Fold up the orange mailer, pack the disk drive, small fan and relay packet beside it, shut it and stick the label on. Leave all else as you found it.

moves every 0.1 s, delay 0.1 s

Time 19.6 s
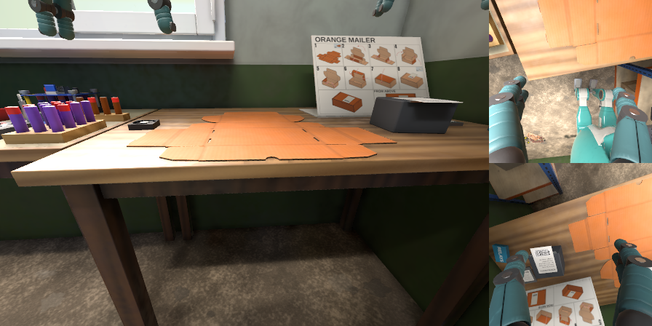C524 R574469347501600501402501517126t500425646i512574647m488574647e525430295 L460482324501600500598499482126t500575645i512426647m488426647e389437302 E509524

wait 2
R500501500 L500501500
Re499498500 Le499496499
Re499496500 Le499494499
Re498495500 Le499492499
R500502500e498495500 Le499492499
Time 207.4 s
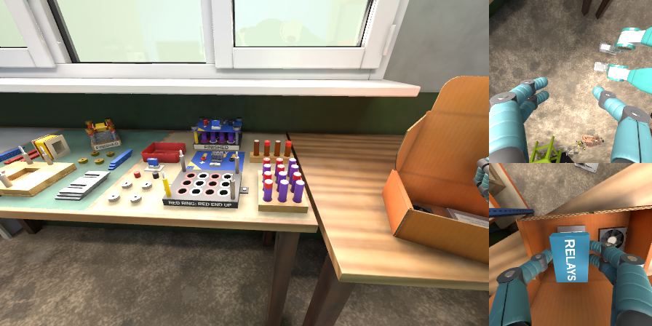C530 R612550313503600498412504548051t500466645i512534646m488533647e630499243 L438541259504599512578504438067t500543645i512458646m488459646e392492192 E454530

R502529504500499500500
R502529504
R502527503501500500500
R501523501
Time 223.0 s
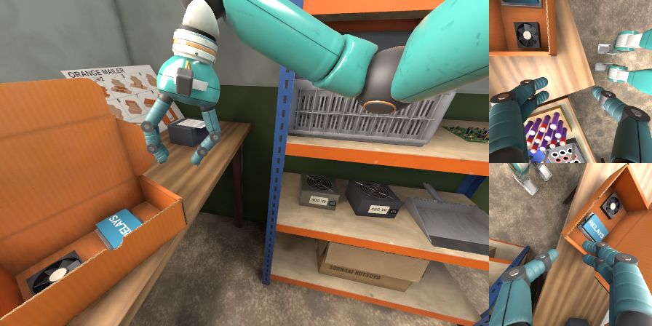C530 R472536326474595483406472483036t500473645i512526647m488526647e557509334 L438541259504599512578505438067t500543645i512458646m488459646e392492192 E454530

E501500
E516501
E544501
E578502
E607502
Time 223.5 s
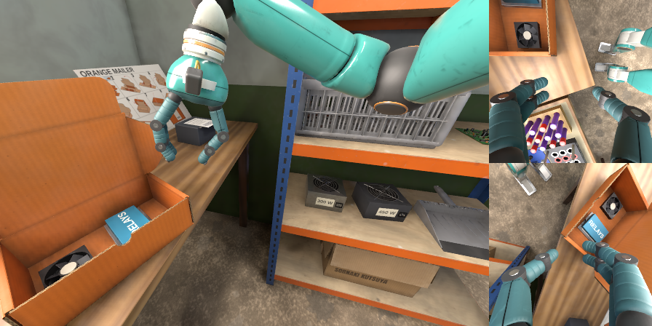C530 R478536328473595485405472489036t500473645i512526647m488526647e563509330 L440541263504599512574505433067t500543645i512458646m488459646e390492198 E458530

E623502
E623502
E605502
E572502
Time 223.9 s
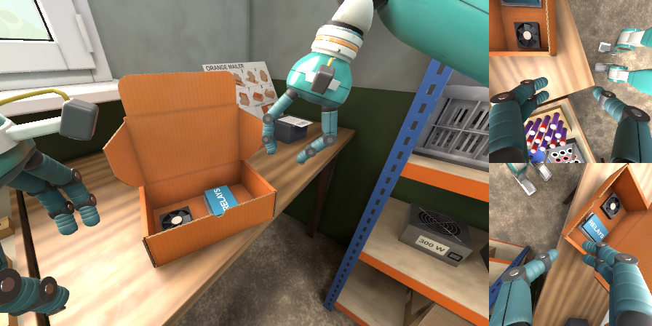C531 R524535327469595499411472535036t500473645i512526647m488526647e601509289 L461541287509599508535505406067t500543645i512458646m488459646e386492254 E486531

hold
hold
hold
hold
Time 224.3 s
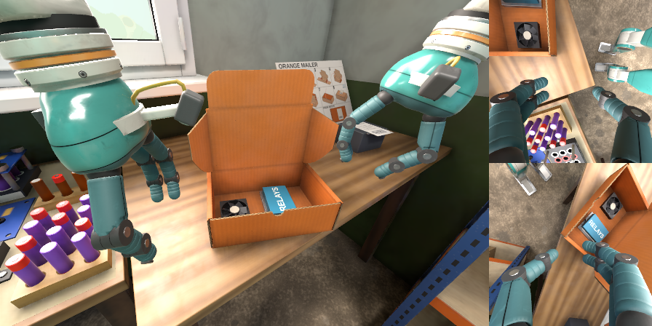C531 R547535318470595507422472555036t500473645i512526647m488526647e611508263 L475540295511599506511505401067t500543645i512458646m488459646e395492281 E500531

hold
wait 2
Re506492501
Re514478503
Re517469503
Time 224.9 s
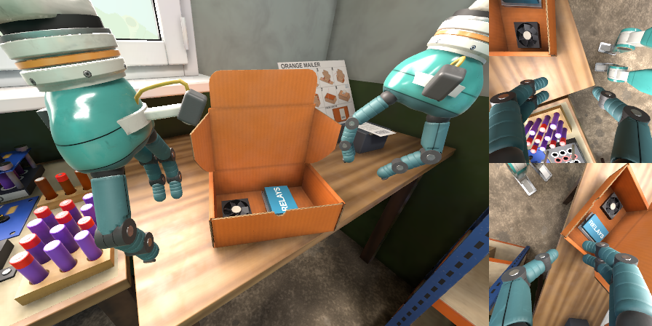C531 R547535318470595507422472556036t500473645i512526647m488526647e613507263 L475540295511599506510504401067t500543645i512458646m488459646e395492281 E500531

Re516466503
Re514465504
R500500500e512466504
Re509467504
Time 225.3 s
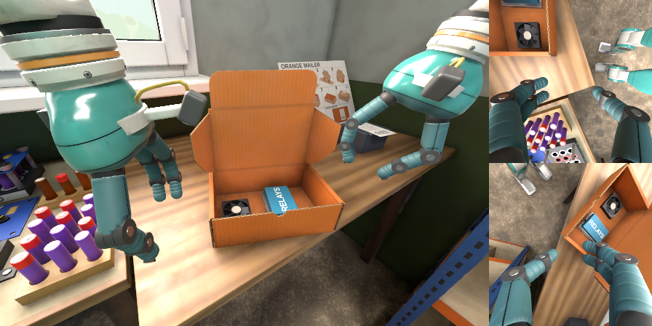C531 R547536318471595507422472556036t500473645i512526647m488526647e619493264 L475541295511599506510504401067t500543645i512458646m488459646e395492281 E500531

Re507468504
Re505469504
Re503470504
R500499501e501471504
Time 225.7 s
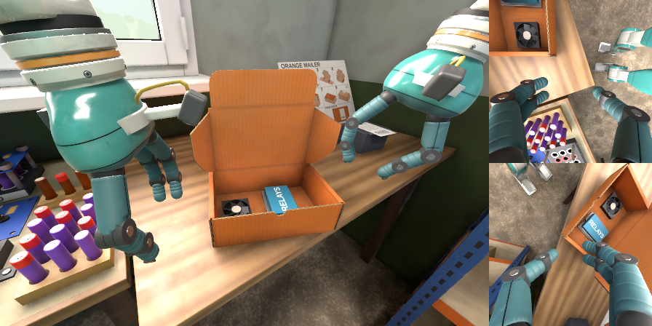C531 R547535318470595506422472556036t500473645i512526647m488526647e623479266 L475540295511599506510504401067t500543645i512458646m488459646e395492281 E500531

Re500473504
Re499476503
hold
hold
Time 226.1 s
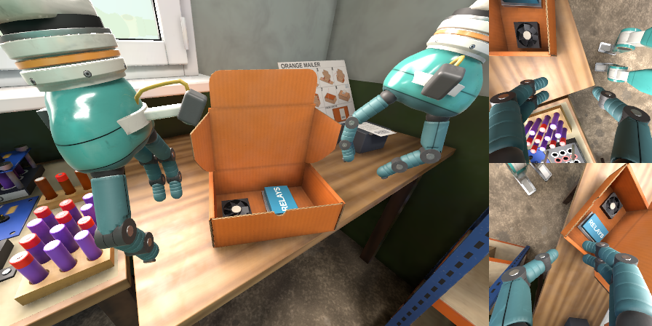C531 R547536318471595506422472556036t500473645i512526647m488526647e623467268 L475540295511599506510504401067t500543645i512458646m488459646e395492281 E500531

hold
hold
R493487506500507503500t500502500i500499500m500498500 L496495511502500495500t500497500i500503500m500503500
R487475511501513506500i500498500 L492491523504500490500t500489500i500511500m500511500
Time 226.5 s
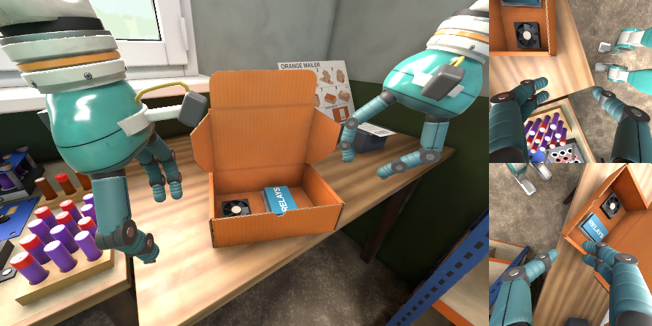C531 R547536318470595506422472555036t500473645i512526647m488526647e622467268 L475541295511599506510504401067t500543645i512458646m488459646e395492281 E500531

R483468514501516507500i500499500 L489489531504501487500t500488500i500512500m500512500
R482468515500516507500t500503499i500497499m500497499 L488489534504501485500t500488500i500512500m500512500
R482469516500516507500t500500501i500499500m500499500 L487489536505500484500t500497500i500502500m500502500
R482470517501517508500i500501500m500501500e494490507 L487489537506500485500t500489498i500508499m500508499
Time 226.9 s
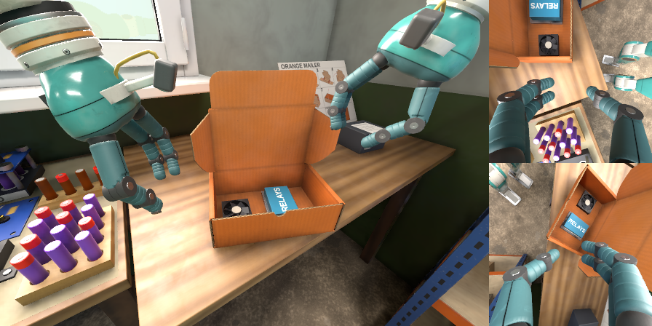C531 R540523324464592514439465571032t500475645i512524646m488524646e621464269 L472536308529595511511508401045t500532646i512469646m488469646e386489274 E500531

R482470517501517508500t500499501i500501501m500501501e494489507 L487489537506501485500t500498500i500501500m500501500
R483471516501516507500i500501500m500501500 L487489537506501485500t500490498i500508499m500508499
R482471517501516507500 L486489538506500484500t500501501i500501501m500501501
R481473517501516507500 L486490537505500485500
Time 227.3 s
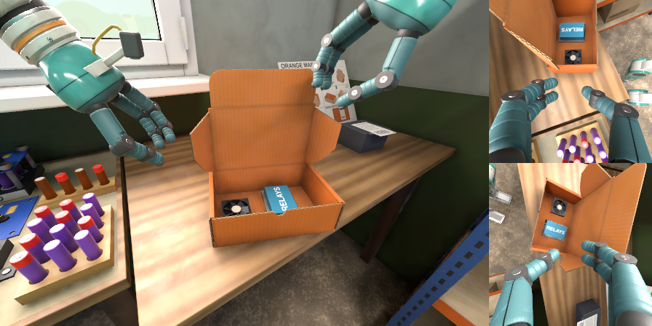C531 R533510331459588525462458583033t500474646i512525647m488525647e618459273 L467531324550585517512513402034t500525645i512474646m488474646e379489267 E500531

R478476519502515506500 L487491535505500486500t500504501
R474482522503512505500 L490492529505500488500m500499500
R469490525506507503500 L494495517503500493500
R467497526507503500500
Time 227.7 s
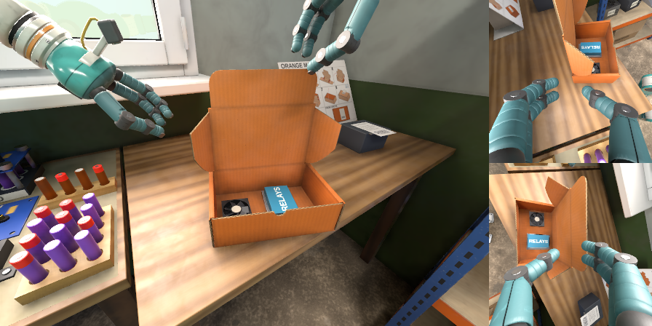C531 R523499340457583536485454587033t500474646i512525646m488525646e612458279 L462526339567571523515517403035t500527645i512474647m488475647e379493265 E500531

R475507519506501499500
R485517511504500500500t500505499i500496500m500496500
R494526504502500500500t500506499i500495500e496511503
R499528500t500506500m500496500e500511500
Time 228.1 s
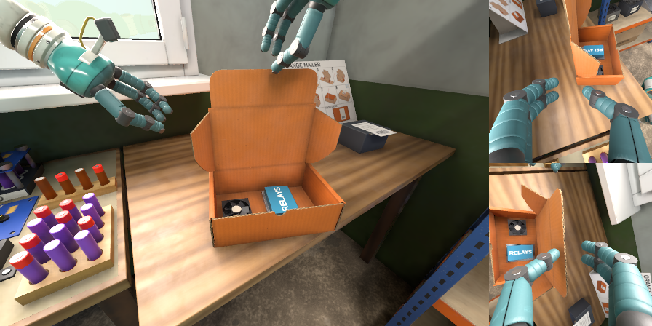C531 R512502348458580544487447584032t500475646i512524646m488524646e603461286 L461526340568569523515517403036t500527645i512474647m488474647e379493265 E500531

R501518499t500505500i500495500m500496500e501508499
R501507499t500504500i500495500m500496500 L500501500
Rt500505500m500496500
Rt500505500i500495500m500496500
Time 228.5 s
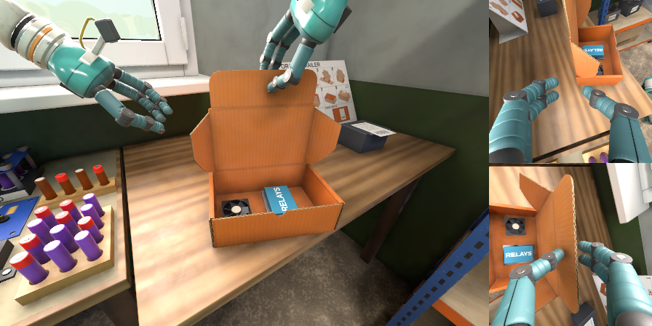C531 R512510349458579545487446583019t500482645i512518646m488519646e602464286 L461526340568570523515518403036t500527645i512474647m488474647e379494265 E500531

R500500500t500505500i500495500m500496500
Rt500505500i500495500m500496500
Rt500505500i500495500m500496500
Rt500502500i500495500m500496500
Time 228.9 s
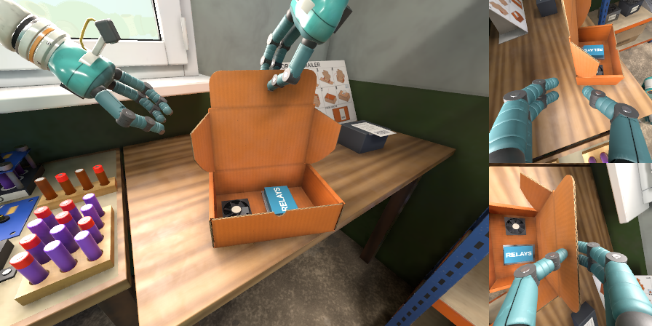C531 R512510348459579545487446583009t500488645i512513647m488515646e602464286 L461526340568570523515518403036t500527645i512474647m488474647e379494265 E500531

Rt500499500i500500499m500496500
R500500500501500500500i500500499m500495500
R500501498508500501500m500495500
R501503496515500502500m500495500
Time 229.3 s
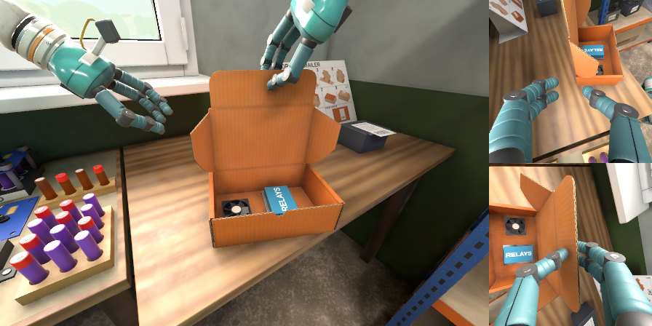C531 R512510348459579545487446583007t500488646i512512647m488510646e603464286 L461526340568570523515518403036t500527645i512474647m488474647e379494265 E500531

R501503495518500503500t500501500m500498500
R501504495519500503500t500509496i500493497m500495497
R501508494519500503500t500518492i500485494m500489494
R502512493518500503500t500523488i500479491m500484491
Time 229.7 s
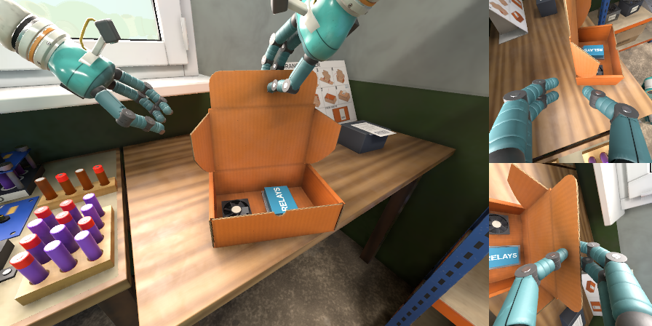C531 R512510347456564563489427567005t500488645i512514647m488507647e608470282 L461526340568570523515518403036t500527645i512474647m488474647e379494265 E500531

R502518492515500502500t500520489
R502525493512500501500t500517491i500478490m500482491
R502530494510500501500t500513494i500477489m500480490e503534488
R503535496507501501500t500508496m500478489
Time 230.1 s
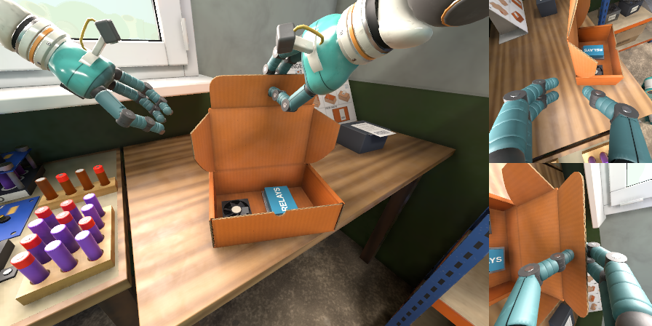C531 R512515344453546576493413548000t500498640i512514647m488509647e611483277 L461526340568570523515518403036t500527645i512474647m488474647e379494266 E500531

R503538499505501500500t500509495i500480491m500480490
R502535503505501500500
R502524503503500500500t500516491i500486495m500477490
R502517500498500499500t500513493i500490496m500481493
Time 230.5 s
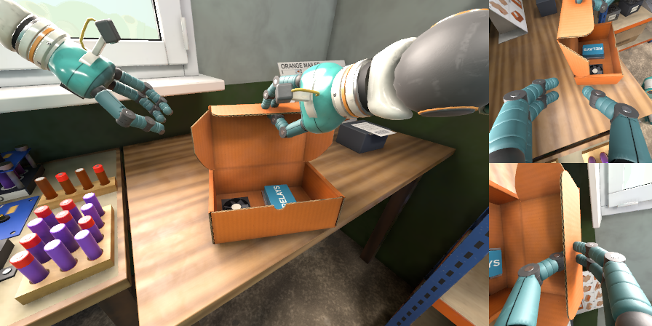C531 R512524343452534581495407536001t500495643i512511646m488515648e611496272 L461526340568570523516517403036t500527645i512474647m488474647e379494266 E500531

R502508497491501498500t500504498i500496499m500492498
R502501495485501497500t500499500i500499500m500498500
R502495495483500497500t500497500i500500499m500499500
R502491495484500498500t500496500i500501499m500500499e501463513
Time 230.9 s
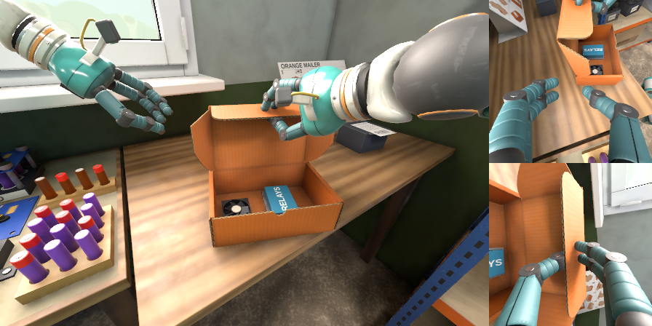C531 R512524342453540579494409542005t500495643i512514647m488519649e611494273 L461526340568570523515517403036t500527645i512474647m488474647e379494266 E500531

R502487495485500498500t500496500i500502499m500501499e500464512
R502485495485500497500t500485501i500512499m500508498e499466510
R502483495486500497500t500484502i500515500m500510498e498468508
R501480494487500498500t500486501i500514499m500508498e498467506
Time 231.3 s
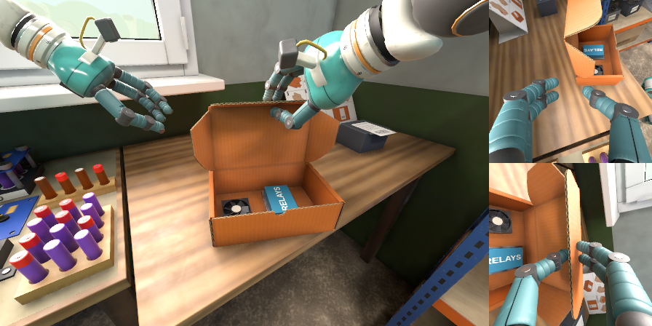C531 R513519339455557568490421560014t500488644i512518646m488521648e612479278 L461526340568570523515517403036t500527645i512474647m488474647e379493265 E500531

R501480491485500498500t500492501i500504500m500502499
R502481488484500498500i500498500m500499500
R503483484483500498500
R506486483483500498500
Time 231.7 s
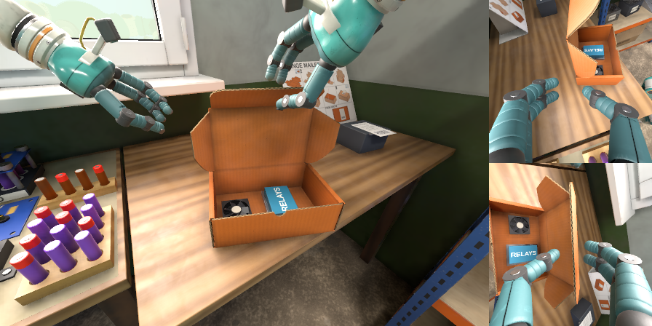C531 R514512335457572555488436576036t500474645i512528646m488527646e611466280 L461526340568570523515518403036t500527645i512474647m488474647e379494265 E500531

R512491490485499500500
R520497500488498503500
R532502510488497506500
R541505517487496507500
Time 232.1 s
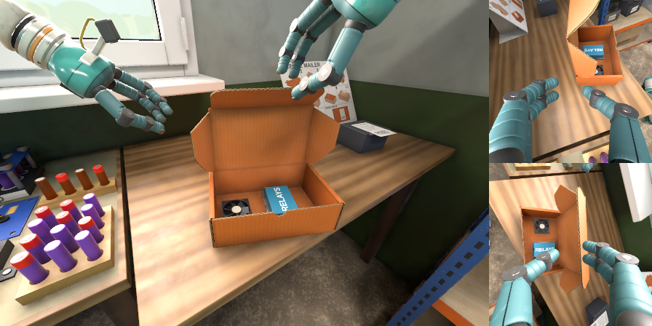C531 R519508331456582537487453587035t500474645i512526646m488526646e614460277 L461526340568570523515518403036t500527645i512474647m488474647e379494265 E500531

R545506520486496508500
R545507521486496509500
R544511522487496509500
R540516523488496509500
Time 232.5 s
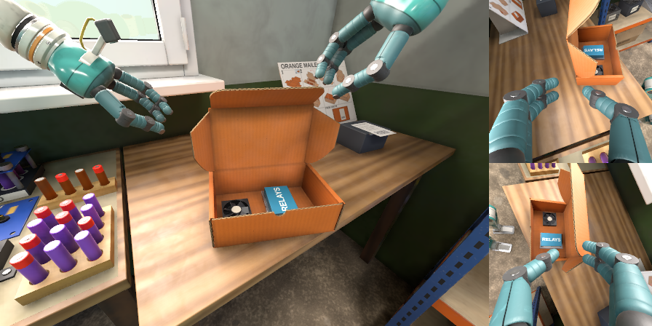C531 R538510338445582518487470595035t500474645i512526646m488526646e620463271 L461526340568570523516518403036t500527645i512474647m488474647e379494265 E500531

R534523526492497509500
R529529529495498509500
R524530527497498508500
R518526523498499507500
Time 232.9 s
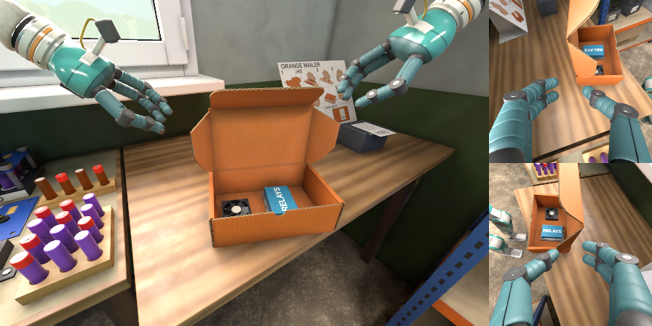C531 R553519349433574504485482597035t500474645i512526646m488526646e615474275 L461526340568570523516518403036t500527645i512474647m488474647e379494265 E500531

R511516514499500504500
hold
hold
hold
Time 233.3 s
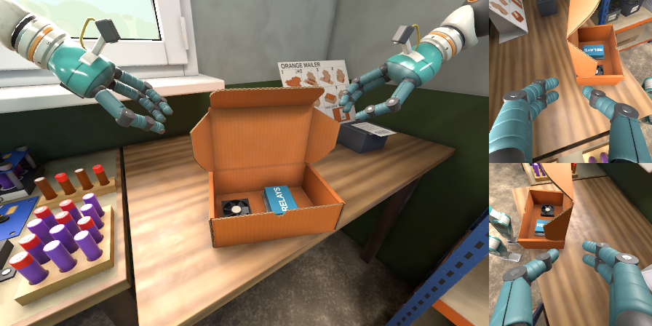C531 R558526355428569501485483597035t500474645i512526646m488526646e609479280 L461526340568570523515518403036t500527645i512474647m488474647e379494265 E500531

hold
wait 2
R500501500
hold
hold
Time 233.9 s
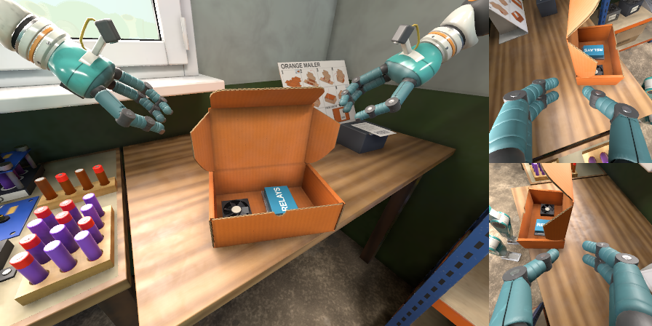C531 R558526355428570502485483597035t500474645i512526646m488526646e609479280 L461526340568570523515518403036t500527645i512474647m488474647e379494265 E500531

hold
R488504498499500502500e499501501 L512503502500501498500
R477507496499499504500 L524506504500501497500
R472508494499499504500 L528507505500501497500
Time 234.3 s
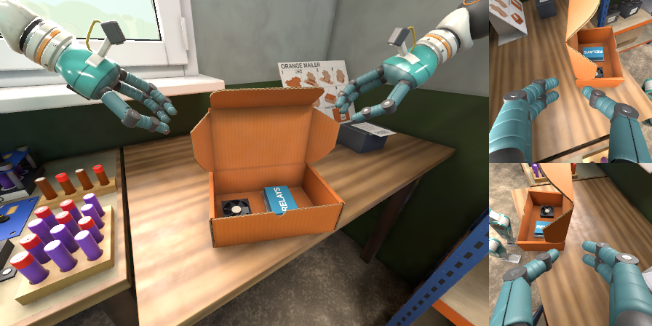C531 R554527355427568501485483597035t500474645i512526646m488526646e609479280 L465527341570568523515517403036t500527645i512474647m488474647e380494266 E500531

R472505493 L528504504501501497500
R472502492500500501500 L529502502
R473501491 L529500500
R476501489502500501500t500499500 L526500497502500500500
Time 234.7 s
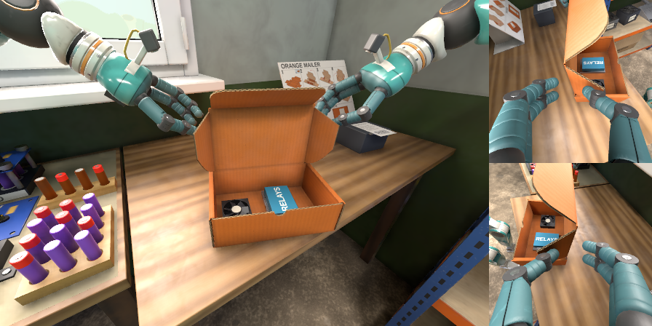C531 R542529352425566500485483597035t500474645i512526646m488526646e608482280 L477528342572566522514517403036t500527645i512474647m488474647e387499271 E500531

R482502485505500501500 L522502492504500501500
R492505479509500501500e521500481 L515505483508500501500
R500508474512500502500e528500474 L509508475512500502500
R503512473514500502500 L505512472514500502500
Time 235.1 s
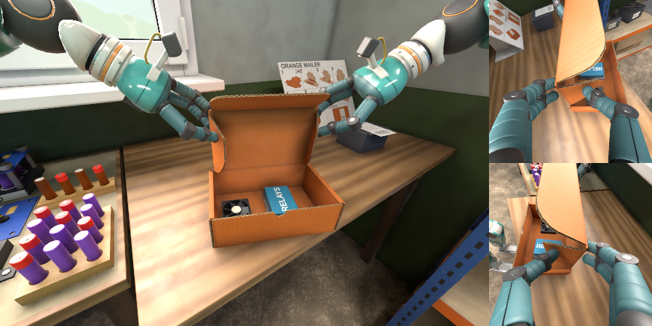C531 R536530344424565507485473595036t500473645i512526646m488526646e613483275 L485530337571565528514526405035t500527645i512474647m488474647e389501272 E500531

R503516474514500502500 L505516473515500502500
R504517477514500503500 L504517477515500502500
R504521478514500502500 L504521479514500502500i500501499
R503524480514500502500i500498500 L504523480514500502500
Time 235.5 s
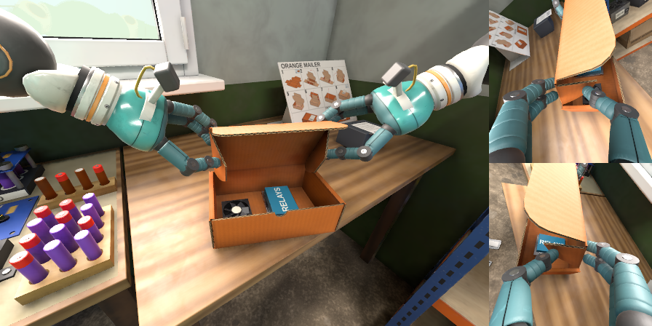C531 R538537334422559520487453587037t500473645i512527646m488527647e624485262 L487536327569559542513547413036t500527645i512473647m488474647e384507262 E500531

R502522483513499502500 L504522483513500502500
R501515489508499501500m500498500 L502514490508500501500e501513484
Rm500499500
Rt500504499i500497499m500496499 Lm500503499
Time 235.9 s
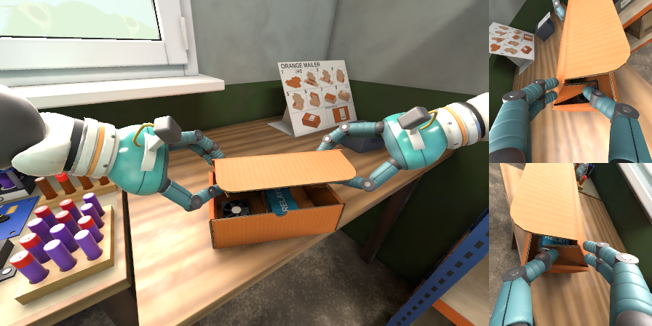C531 R539544329421554529488439579038t500473645i512526647m488528647e628491253 L488543321567553551512560421037t500528645i512474646m488472647e384516252 E500531

Rt500506499i500496499m500495499
R501500500 Lm500503499
R513497502t500501500i500499500m500498500 Lm500503500
R525494504499500500500t500493500i500505500m500503500 L500500500
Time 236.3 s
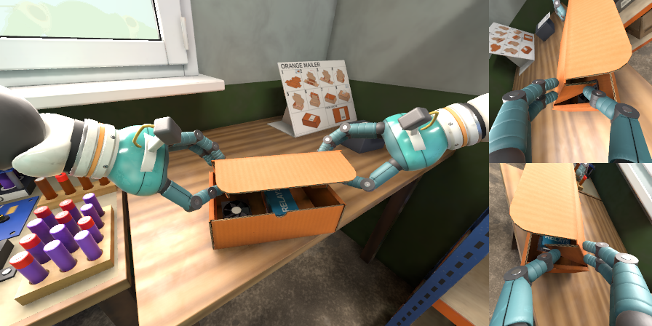C531 R539544328421554529488440579032t500477645i512525646m488527646e628491253 L488543321568553551512560421037t500528646i512474646m488473646e384516252 E500531

R526490503497501499500t500489500i500508500m500508500 Lt500499500m500504500
R520488500493501497500t500490500i500508500
R511486497489502494500 Lt500499500
R505487494485503491500 L501501500500500500500m500505499
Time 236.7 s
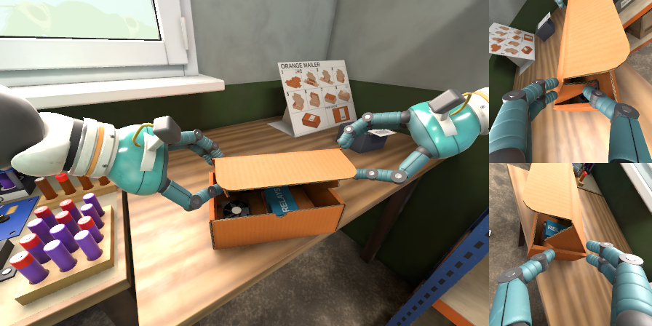C531 R549539329423558525487446583049t500467645i512532646m488533646e630487250 L488543321568553551512560421037t500527646i512474646m488473647e384516252 E500531

R502486492484503490500
R502486492484502491500e497474514
R502486492483502491500 L500501500m500506499
R501486492483503491500 Lt500499500
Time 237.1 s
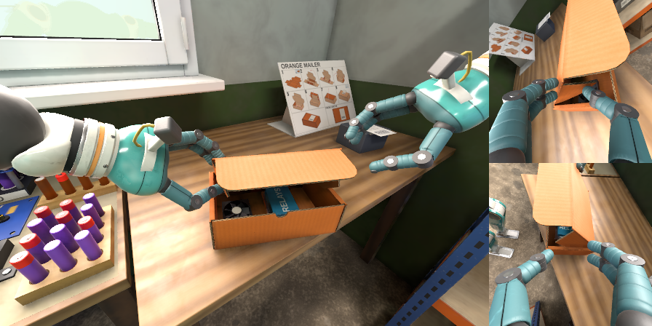C531 R551534325433573512484470594051t500465645i512533646m488534646e630476255 L488543321567553551512560421037t500527646i512474646m488473647e384516252 E500531

R498488493486502491500
R492491493488501491500
R478495493493501492500 Lt500498500m500506499
R464499494497501492500
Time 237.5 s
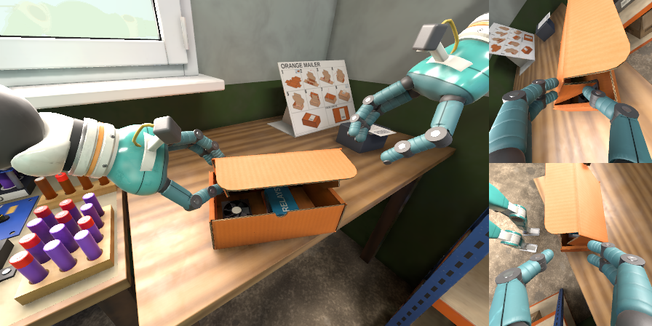C531 R549529322444583499485491598051t500465645i512534646m488534646e627470261 L488543321567553551512560421037t500527646i512474646m488473647e384516252 E500531

R454501493499501491500
R450501493500501490500 Lm500507499
R451503492502501491500 Lm500507498
R456506492503501492500e470499527 L499500500
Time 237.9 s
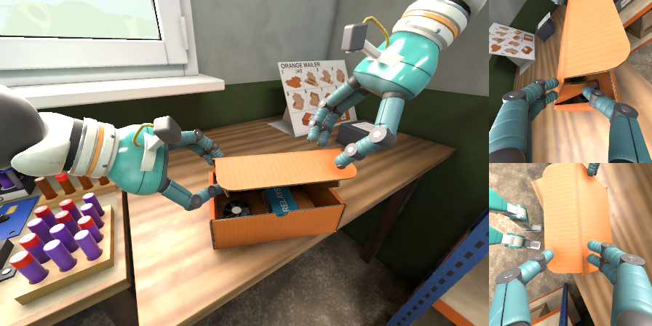C531 R529530318456590499485494599051t500465645i512534646m488534646e618470273 L488543321567553551512560421036t500527646i512474646m488473647e384516252 E500531

R462509492505501494500 L489498499m500507498
R469510493506500495500 L477495497
R482508495504500497500 L472494497m500501500
R494503498t500500501 L474493498t500500499m500496501
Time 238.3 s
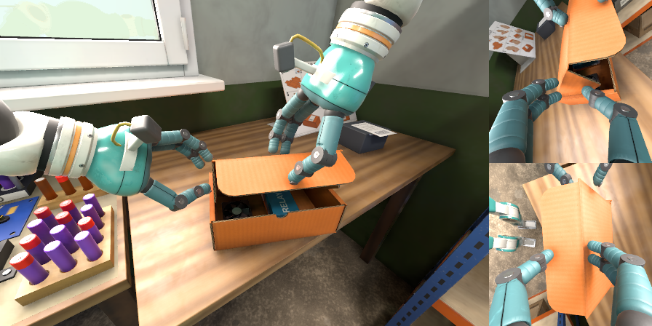C531 R514534315464593506484488598052t500465645i512534646m488535646e606471283 L481542320567553551512560421032t500526646i512474646m488479645e380512250 E500531

L484496498m500495501
L495498499t500501500m500496501
hold
Rt500499500
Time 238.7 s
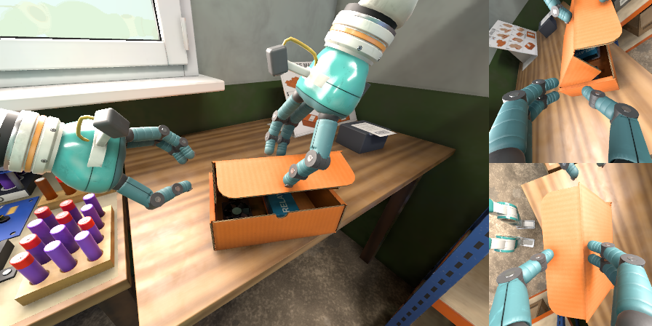C531 R514534315464593507485487598052t500465646i512534646m488535646e605472284 L476541320568553551512560421034t500526645i512474646m488475646e374506247 E500531

Rm500499501 L499501503499500500500
Rm500498501 L496503515493499500500
L492504528487499500500
L488504537484498500500
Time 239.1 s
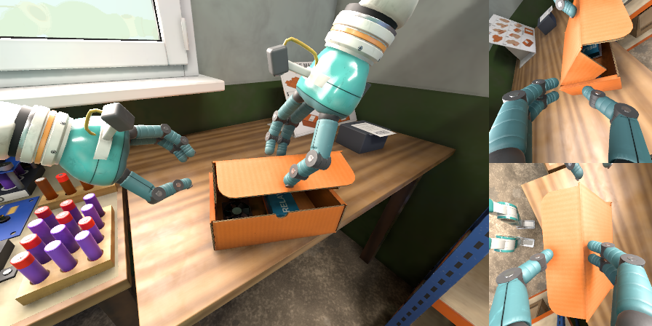C531 R514534315464593507485487598053t500464646i512534646m488535647e605472284 L475541324567557548513554417035t500527645i512474646m488475646e375504250 E500531

Rm500498500 L487505540482498500500
Rt500501500 L491506540482498500500
L496507538482498500500
L505511534482499499500
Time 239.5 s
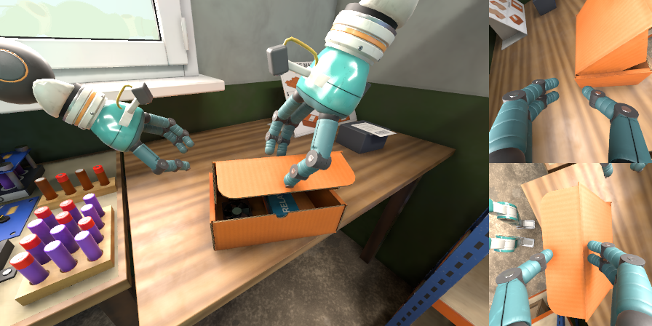C531 R514534315464593507485487598053t500464646i512534646m488534647e605472284 L470544341566567533515531406035t500527645i512474646m488475646e380497264 E500531

Rm500498499 L515515531482499497500
L523519529482499496500
L528520527483499497500
L534519521487500498500
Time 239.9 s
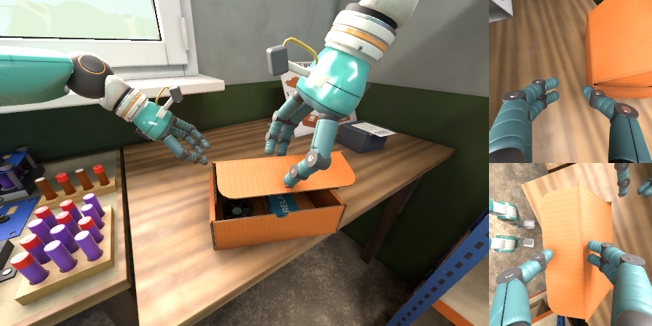C531 R514534315464593507485487598052t500465646i512534646m488534647e605472284 L478551353569571514516504401035t500527645i512474646m488475646e397500279 E500531

R500501500501500500500 L539517516492500499500
R500503500507500501500 L541515511
R501505500513500502500t500501499 L541512507
R502506499516500502500 L532510503500499500500
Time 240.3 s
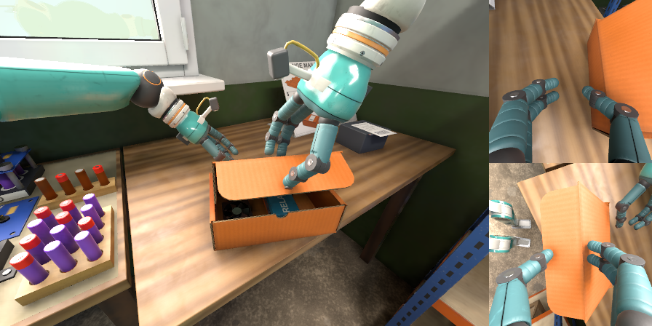C531 R514535316464592513485480597052t500465646i512534646m488533646e605472284 L496558359571571506515493401035t500527645i512474646m488475646e420502288 E500531

R502507500516500503500 L522508499
R500510503515499503500t500501500 L515507497
R500512506514499502500 L512507495
R500509505509500501500 L506505497
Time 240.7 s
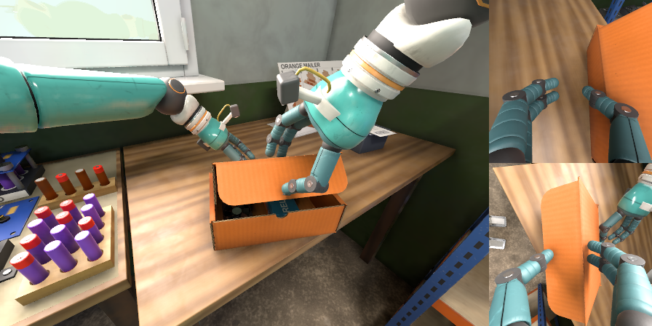C531 R514538317460585533485458590051t500465645i512534646m488533646e610476280 L505561358571570506516493402035t500526645i512474646m488475646e430504290 E500531

R500504502
Rm500501500 L502503498t500503500
Rt500500501
R500501501m500501501
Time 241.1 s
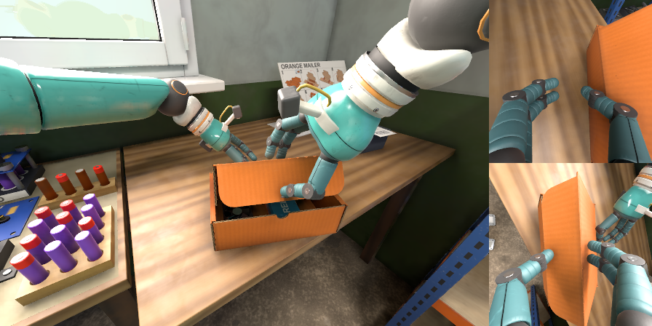C531 R514540317459583538486453587051t500465645i512534646m488533646e611479279 L506561358571570506516492402033t500524645i512474646m488475646e431504290 E500531

R500505504499500500500 Lt500504501
R500510508497500500500e495500504 Lt500505501
R500513509496500499500e494500506
R499511508496500499500 Lt500505501
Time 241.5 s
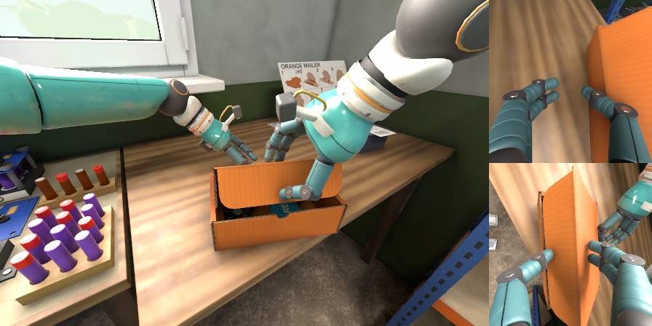C531 R514542319460585535486456589052t500465646i512534646m488534647e610479279 L506561358571570506516492402033t500525645i512474646m488475646e431504290 E500531

R500508505 Lt500505501
Rm500499499 Lt500505501
Lt500505501
Lt500506501
R500502501t500502500
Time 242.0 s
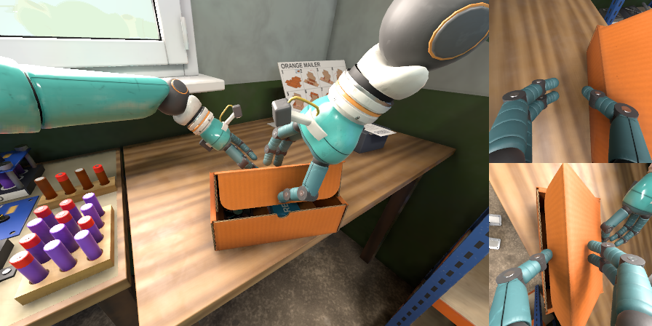C531 R514544320460586532485459590053t500464646i512534646m488534647e608479281 L506561358571570506516492402034t500526645i512474646m488475646e430504290 E500531

R501509500502501500500
R501516498503500501500t500503499 Lt500505501
R501519497504500501500
R501519496504500500500
